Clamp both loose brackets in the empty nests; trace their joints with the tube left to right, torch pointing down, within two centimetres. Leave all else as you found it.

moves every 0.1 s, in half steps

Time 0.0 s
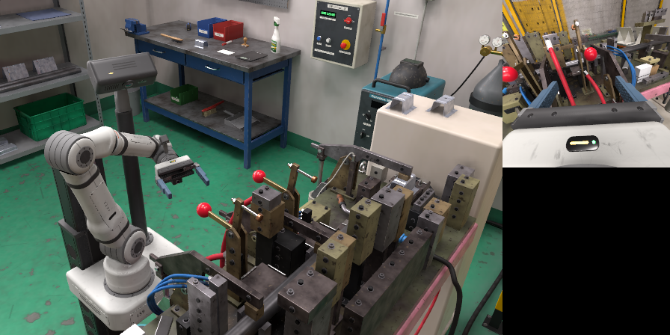C531 R459683523552512416415504448110e390639496

hold
R500496500
R500488500e500488500
R500474500e500474500
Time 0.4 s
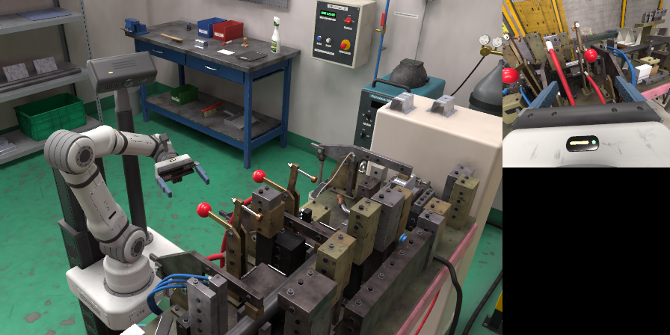C531 R459681523552512416415504448110e389638496

R500462500e500462500
R500454500e499460498
R500450500e497458497
R500450500e497458497
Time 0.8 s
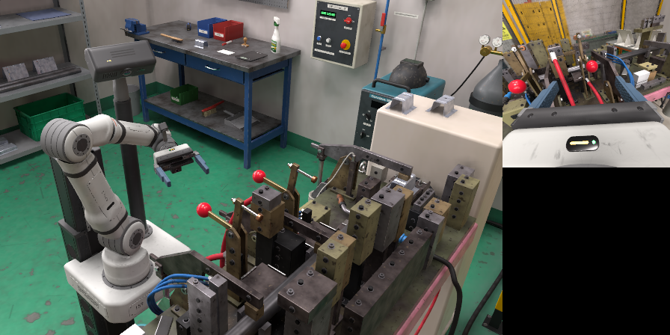C531 R459671523552513416415504448110e389630495

R500454500e499458498
R500456500e500458500
R500460500e500458500
R500460500e500458500
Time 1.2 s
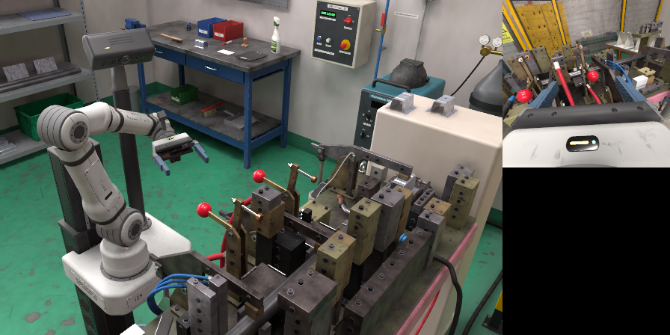C531 R459663523552512415415504448110e389621495

R500460500e501458502
R500458500e500458500
R500458500e500458500
R500458500e500458500
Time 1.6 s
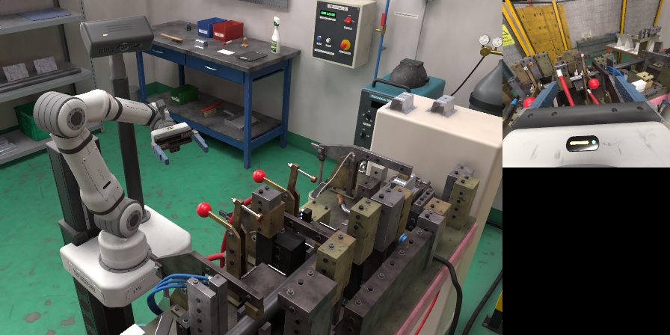C531 R459654523552512416415504448110e389612495

R500458500e500458500
R500458500e500458500
R500458500e500458500
R500460500e500458500
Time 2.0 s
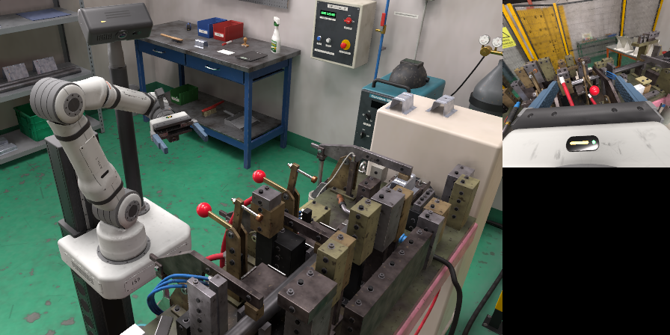C531 R459645523552512416415504448110e389604495

R500464500e501458502
R500474500e502456506
R500486500e502472506
hold
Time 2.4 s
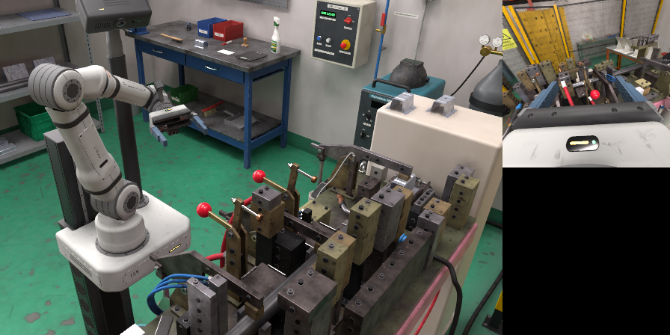C531 R459640523552512416415504448110e390596496

hold
hold
hold
hold
B498500504
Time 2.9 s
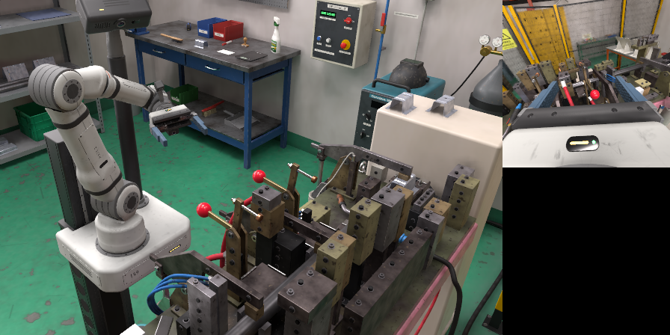C531 R459640523552512415415504448110e390596496

B495500512
B493500522
R498498501 B490500534
B487499545
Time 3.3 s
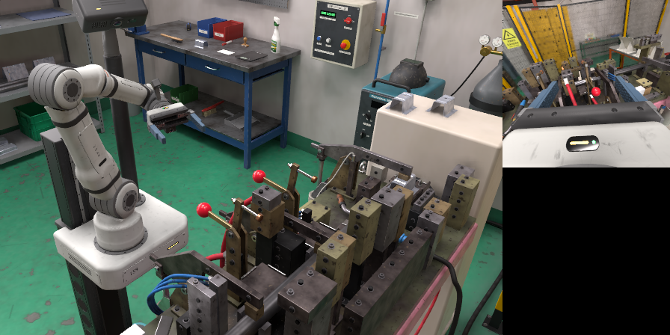C531 R457640528555512418417504445110e389596498

B484499555
B481499564
R501500502 B478498575
B476497584
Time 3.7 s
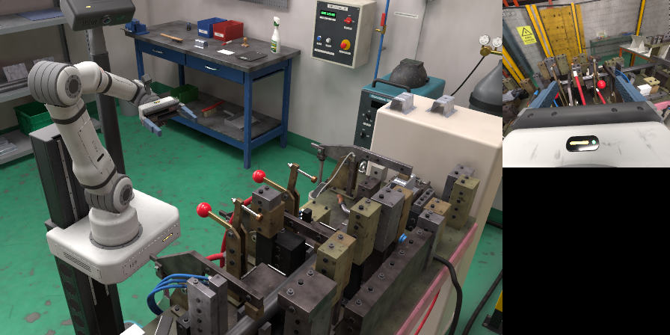C531 R451640541565512425425504435110e386596502

B474497593
B473496601
B470494604
R494498499 B470494608
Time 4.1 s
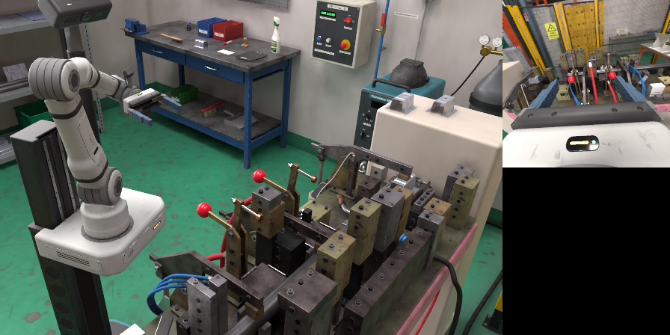C531 R440640558578512439438504422110e384596509

R498500501500498500500 B469493611
B468491612
B464488609
B468492602
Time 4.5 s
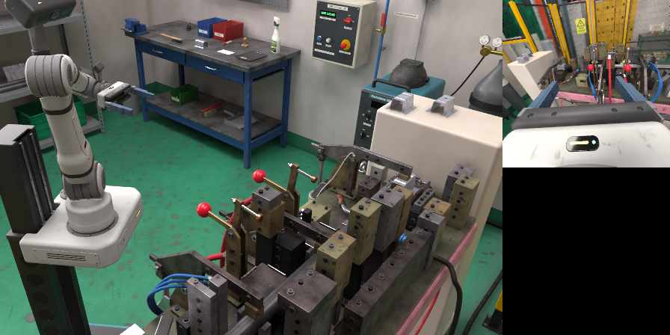C531 R415640581594512467466505406110e379596516

B471494600
B466485578
B466484576
B470490574
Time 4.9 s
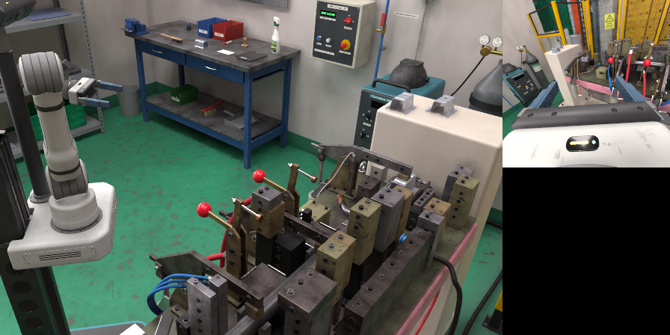C531 R390639595599512494493505400110e373596524

B470487573
R505502506 B471482564
B476484567
B481486565
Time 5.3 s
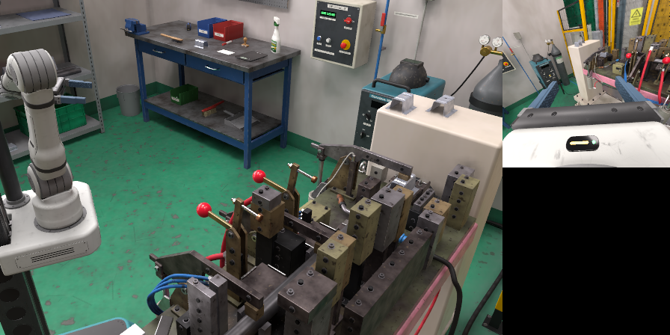C531 R367640604598512515515505401110e365596529

B480480547
R500496484 B482478542
B487480539
B489479532
